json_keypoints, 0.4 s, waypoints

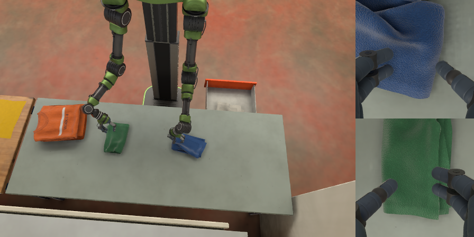R 577 -314 924, 30 21 -93, 7 -98 -20, 42, tips 0 -30 146, 12 29 147, -12 29 147. L 579 173 851, 8 11 -99, -13 -98 -12, 53, tips 0 35 145, 12 -35 147, -12 -35 147. Base. Camera 1180 205 2599, -40 -2 -91, -9 100 2
{"right": {"points": [540.8, -339.5, 1035.3, 574.4, -283.9, 929.7, 578.6, -345.0, 917.3], "thumb": [0.0, -30.4, 145.5], "index": [11.5, 29.1, 146.7], "middle": [-11.5, 29.1, 146.7]}, "left": {"points": [569.1, 159.7, 969.6, 574.3, 137.0, 846.4, 583.9, 208.6, 855.1], "thumb": [0.0, 35.2, 145.1], "index": [11.5, -34.6, 146.7], "middle": [-11.5, -34.7, 146.6]}, "base": [0.0, 0.0, 0.000]}

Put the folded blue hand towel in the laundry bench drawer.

{"right": {"points": [540.1, -338.7, 1035.9, 573.8, -283.3, 930.3, 578.0, -344.0, 918.0], "thumb": [0.0, -30.5, 145.5], "index": [11.5, 29.2, 146.6], "middle": [-11.5, 29.2, 146.7]}, "left": {"points": [569.1, 160.3, 950.8, 574.9, 136.9, 827.5, 584.5, 209.7, 836.3], "thumb": [0.0, 36.5, 145.1], "index": [11.5, -34.3, 146.3], "middle": [-11.5, -34.4, 146.5]}, "base": [-0.5, 0.3, 0.000]}
